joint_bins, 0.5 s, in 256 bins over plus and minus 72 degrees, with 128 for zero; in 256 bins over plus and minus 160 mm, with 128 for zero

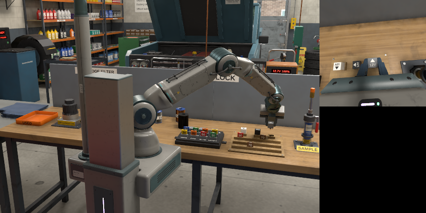R joints 51 56 16 70 26 34 108, 665 -409 77, 58 9 -81, 16 -99 0, 27. Torso joints 545. Base. Camera -1037 -627 615, 86 43 -27, 44 -90 0

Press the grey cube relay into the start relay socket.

127 103 137 173 139 104 125 0 128 128 128 128
